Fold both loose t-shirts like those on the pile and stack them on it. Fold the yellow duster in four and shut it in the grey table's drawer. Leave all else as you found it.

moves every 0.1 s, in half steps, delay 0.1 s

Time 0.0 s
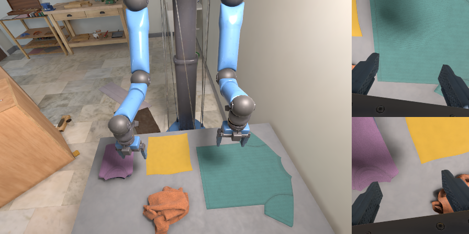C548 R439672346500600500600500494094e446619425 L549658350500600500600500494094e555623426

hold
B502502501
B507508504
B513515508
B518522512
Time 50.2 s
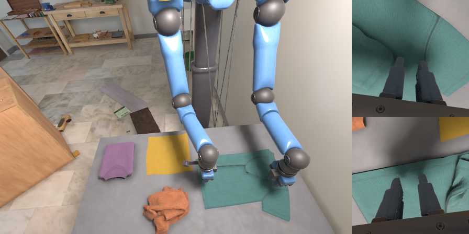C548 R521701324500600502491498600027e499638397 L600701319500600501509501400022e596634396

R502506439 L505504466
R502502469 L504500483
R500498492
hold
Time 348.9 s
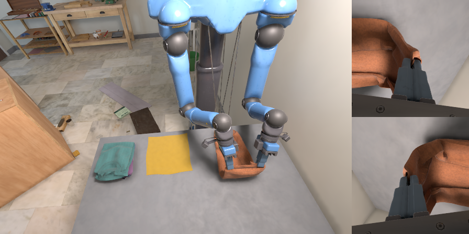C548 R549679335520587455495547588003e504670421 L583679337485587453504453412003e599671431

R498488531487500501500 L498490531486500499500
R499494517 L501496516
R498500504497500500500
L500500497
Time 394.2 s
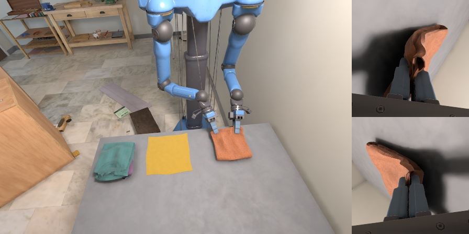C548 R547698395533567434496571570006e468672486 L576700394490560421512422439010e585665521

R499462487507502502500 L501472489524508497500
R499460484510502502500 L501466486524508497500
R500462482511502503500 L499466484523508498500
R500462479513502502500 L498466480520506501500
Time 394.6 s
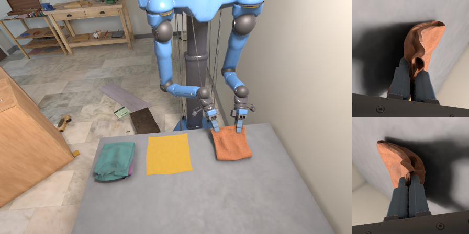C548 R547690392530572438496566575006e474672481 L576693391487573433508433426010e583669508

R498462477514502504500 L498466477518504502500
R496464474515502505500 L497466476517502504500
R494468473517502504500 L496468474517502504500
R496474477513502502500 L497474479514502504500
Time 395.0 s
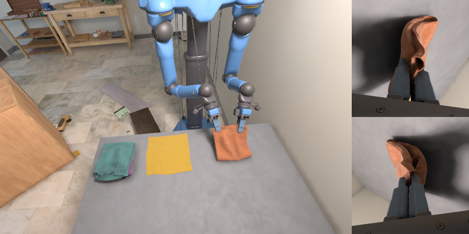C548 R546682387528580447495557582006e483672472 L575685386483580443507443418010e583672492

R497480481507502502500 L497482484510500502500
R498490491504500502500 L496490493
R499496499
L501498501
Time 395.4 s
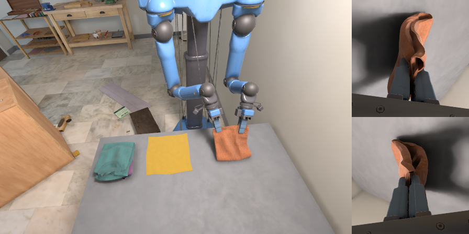C548 R546680384527582450495553584006e486671467 L575683384483582446508447416010e584672486

hold
hold
hold
hold
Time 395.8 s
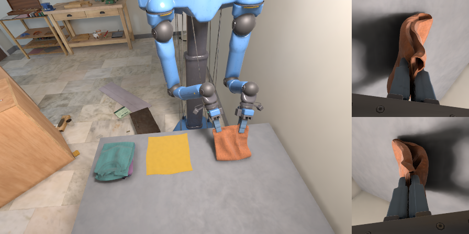C548 R546680384527582450495553584006e486671468 L575683384482582446508447416010e584672486

hold
L499498501
R500492500e500492500 L500492500e500492497
R500480500e500480500 L500480500e500480497
R500468500e500468500 L500468500e500468497
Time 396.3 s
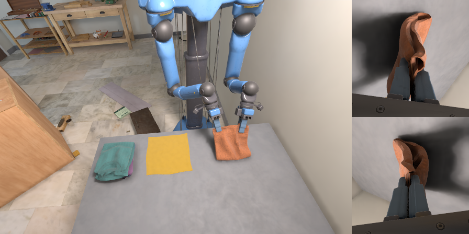C548 R546677384527582450495553584006e486669467 L575681384482582446508447416010e584670486

R500458500e501462499 L500460500e500462497
R499450501e504458496 L501450501e499460493
R499452501e503460497 L501450501e500460494
R500458500e501460499 L500458500e500460497
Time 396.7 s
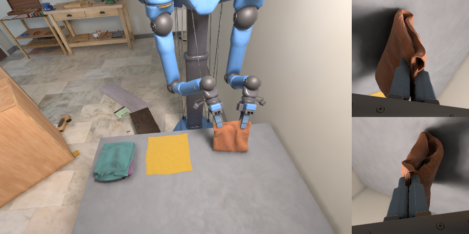C548 R546666384527582450495553584006e486660467 L575670384483582446508446416010e584662485

R500460500e501460499 L500462500e500460497
R500458500e501460499 L499460501e500460497
R500460500e500460500 L499460501e500460500
R500460500e500460500 L500460500e500460500
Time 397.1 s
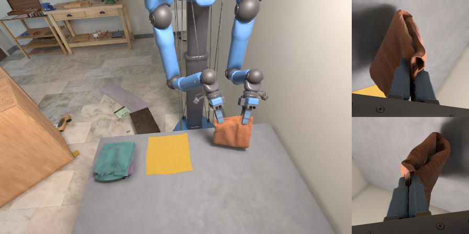C548 R546658384527582450495553584006e487651467 L575662384483582446508447416010e584653485

R499460501e500460500 L501460501e500460497
R500462500e500460500 L501462501e500460500
R500462500e500460500 L500462500e500460500
R500458500e500460500 L500458500e500460497
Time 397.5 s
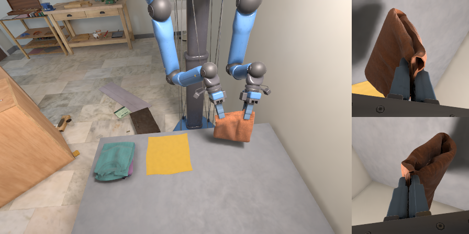C548 R546650384527582450495553584006e486643467 L575653384482582446508447416010e584644485

R500458500e500460500 L500458500e500460497
R500462500e500460500 L500460500e499460499
R499462501e500460500 L500460500e500460500
R499460501e500460500 L500460503e500460500
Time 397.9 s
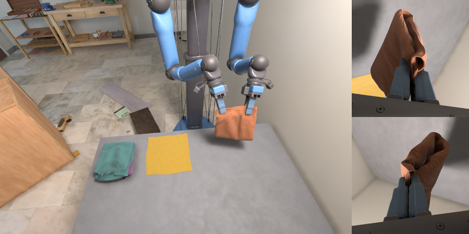C548 R546641384527582450495553584006e486634467 L575644384483582446508447416010e584635485

R500464500e499460501 L500464503e500460500
R501472501e497460505 L500472500e500460506
R501484501e497474505 L500484500e500472503
R500494500
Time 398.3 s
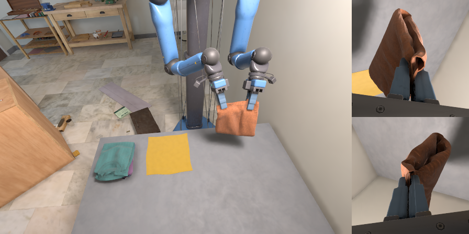C548 R546635384527582450495553584006e486626468 L575638384482582446508447416010e584627486

hold
hold
hold
hold
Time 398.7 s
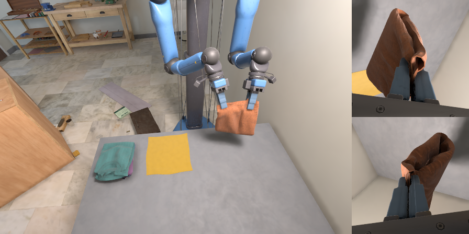C548 R546635384527582450495553584006e486626468 L575639384482582446508447416010e584628486

hold
R499498501
hold
hold
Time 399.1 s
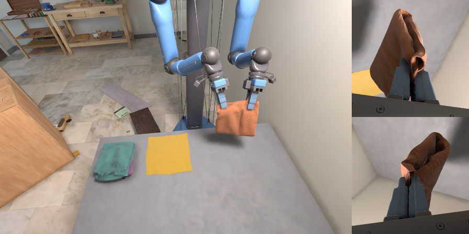C548 R546635384527582450495553584006e486626468 L575638384482582446508447416010e584628486

hold
hold
hold
hold
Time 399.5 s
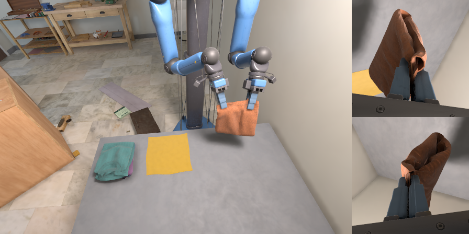C548 R546635384527582450495553584006e486626468 L575638384482582446508447416010e584628486

hold
hold
hold
hold
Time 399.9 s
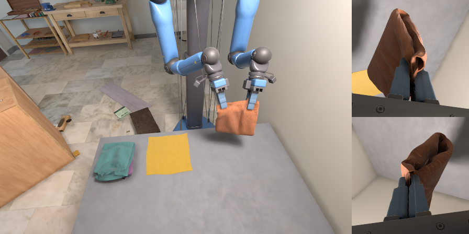C548 R546635384527582450495553584006e486626468 L575638384483582446508447416010e584628486

hold
hold
hold
hold
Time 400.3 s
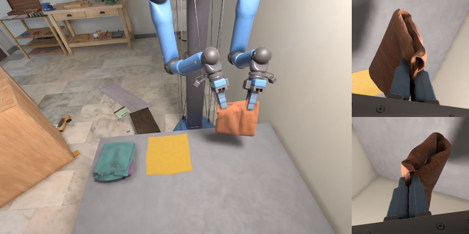C548 R546635384527582450495553584006e486626468 L575638384483582446508447416010e584628486

hold
hold
hold
hold
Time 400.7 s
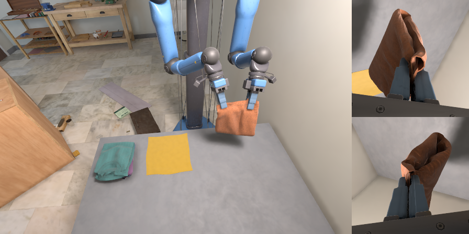C548 R546635384527582450495553584006e486626468 L575638384482582446508447416010e584628486

hold
B502499498
B506495492
B511490484
B516484477
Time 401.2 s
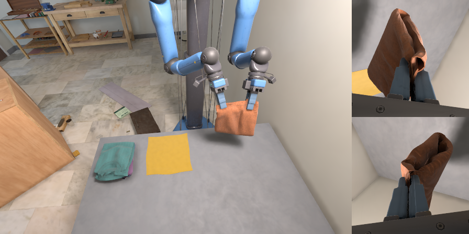C548 R543635383526582449496554584006e483626466 L572638382481582446507446416010e581628482

B521480470
B526475464
B530472458
B532469454
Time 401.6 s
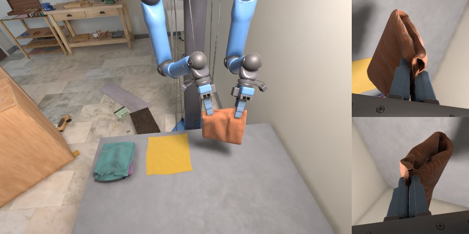C548 R521635371521582447504554584006e469626460 L550638368476582448498447416010e569628465

L499500499501502499500 B534467451
L499498501 B535466449
B536465448
L499498501500500500500 B535465449
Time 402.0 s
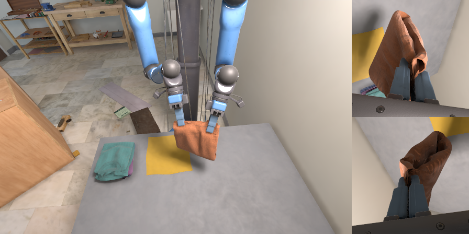C548 R483635357511582444519553582006e449626454 L511638348468583454483447417010e548628443

B534466450
B532469453
B530472457
R505498503500502500500 L504498504 B526475462
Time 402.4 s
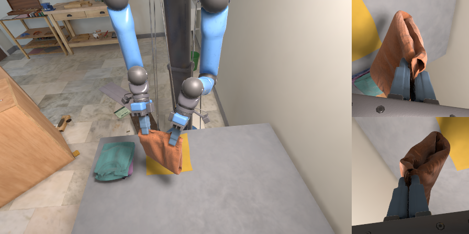C548 R452635350504582443529553579006e429626451 L478638338462583458473447420010e525628426

B522479469
B518484476
R503496503 B513489482
B507494490
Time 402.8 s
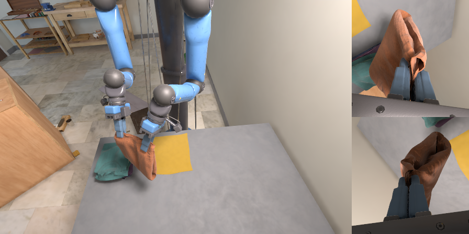C548 R430635348499582443537553576006e418626450 L456638334459583462466447422010e512628419

hold
hold
hold
hold
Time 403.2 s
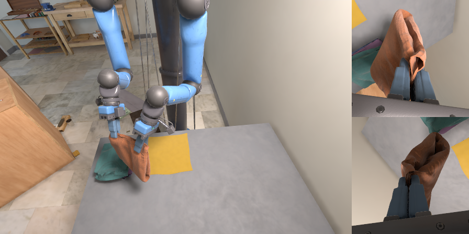C548 R428635349498582443538553576006e418626450 L454638334458583462465447423010e511628418

hold
hold
hold
hold
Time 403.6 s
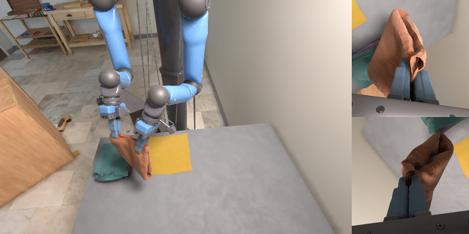C548 R428635348498582443538553576006e418626450 L453638334458583462465447423010e511628418

hold
hold
hold
hold
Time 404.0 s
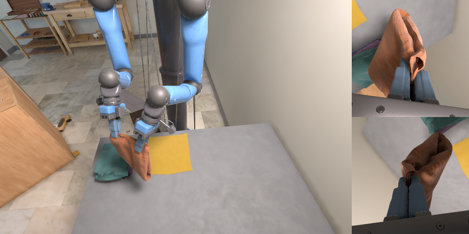C548 R429635349498582443538553576006e418626450 L454638334458583462465447423010e512628418

hold
R487500506500498500500 L488500508501498499500
R474500513500494500500 L475500517501494499500
R458500519500490500500 L463500528504490499500
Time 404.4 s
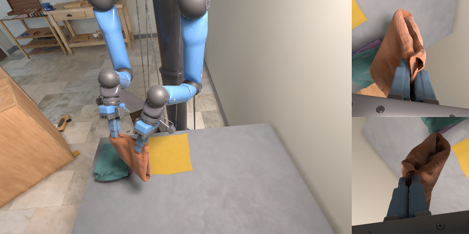C548 R427635349499582443537553576006e417627452 L452638335459583462466448422010e511628418

R448502523500488500500 L454500536504488499500
R445502525500488500500 L451502538504488499500
R445504528501488501500 L453502540506488497500
R449504527501486501500 L454502541507488499500
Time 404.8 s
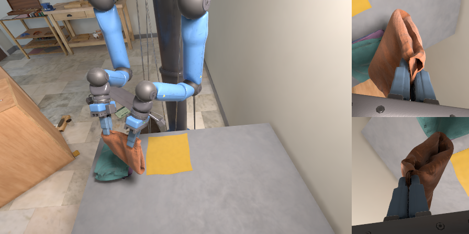C548 R415635354504582443530553579006e414627457 L442639342464585461473450418010e510628417

R452506527500486500500 L455504540507486499500
R453504529500488500500 L460504542506486497500
R457504530501488501500 L461504543506488497500
R460506530501486501500 L462504545507486499500
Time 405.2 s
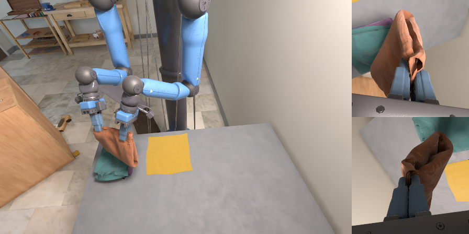C548 R405636360510583444521553582006e414628461 L432640351469587461481454413010e507627415

R460508530501486501500 L464506546508486500500
R461512532503486500500 L468510548510486499500
R466514534503484500500 L469512549513484499500
R467516535503484500500 L470516551516484499500
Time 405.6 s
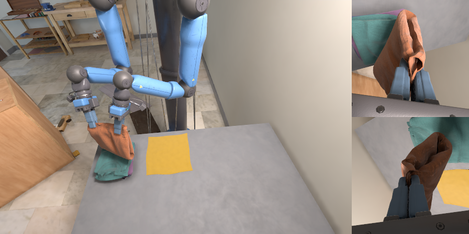C548 R396639367516583447512552585006e414628464 L424642362474589463491460409010e502627414

R467518535504484502500 L472518552516484499500
R470520535506484500500 L473520554514484498500
R474522534504484499500 L476522554513484499500
R480518529503486500500 L481518544511486501500
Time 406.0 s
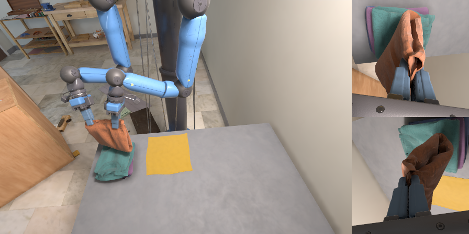C548 R389643375522585452501550587006e414628465 L418646373479593469502469405010e498627414

R486512521503490500500 L486512532508490500500
R494506511 L493506517
hold
L503500500503500500500
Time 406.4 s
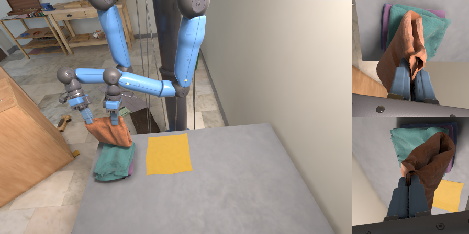C548 R386645379526585454496548587006e414628465 L415648379481594472508474404010e497626414

hold
hold
hold
hold
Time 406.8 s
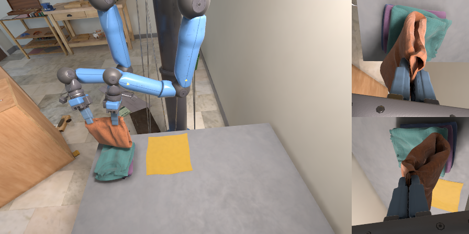C548 R387645379525585454496548587006e414628465 L415649379481594473508474404010e497626414

hold
hold
hold
hold
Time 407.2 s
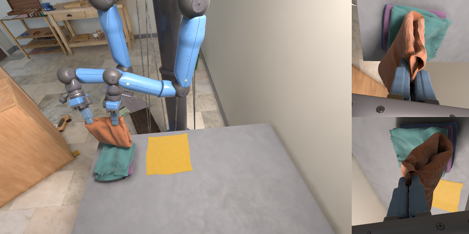C548 R387645379525585454496548587006e414628465 L415649379481594473508474404010e497626414

hold
hold
hold
hold
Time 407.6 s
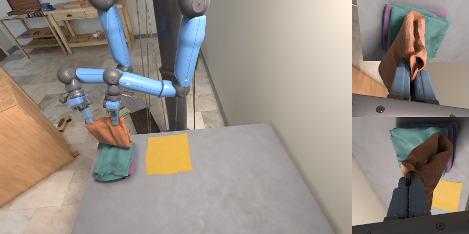C548 R387645379525585454496548587006e414628465 L415649379481594473508474404010e497626414

hold
hold
hold
hold
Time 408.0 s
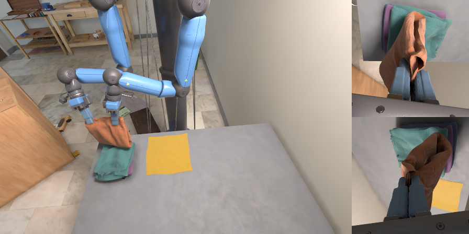C548 R387645379525585454496548587006e414628465 L415649379481594473508474404010e497626414

hold
hold
hold
hold
hold
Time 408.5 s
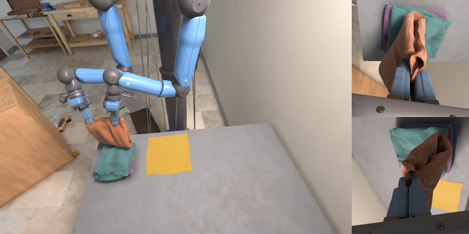C548 R387645379525585454496548587006e414628465 L415649379481594473508474404010e497626414

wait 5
R500500500500492500500 L500500508500492500500
R501502499499484501500 L499502520499484501500
R502506496499478501500 L498506528499478501500
R503510497500472500500 L500510533500472500500
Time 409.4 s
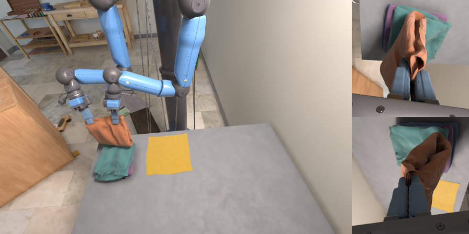C548 R387646378530585456486549586006e413628463 L415649383483594471518474405010e496626415

R504514499501470501500 L500514527500468500500
R503516497501472501500 L500518518500470500500
R503524497500478500500 L501524510500480500500
R501530499501488501500 L501528504501488501500
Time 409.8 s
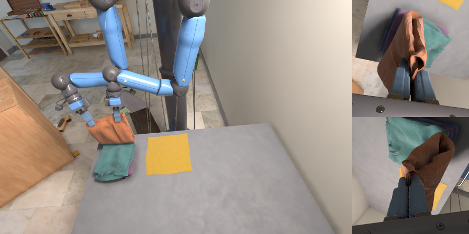C548 R388650378538585464469548582006e410627459 L415653387490594467537473411010e495626416

R500528500504496502500 L501528501504494502500
R500524497505500503500 L500524500504500502500
R500516492505504503500 L502518496505504503500
R501512489508508503500 L502512490508506503500
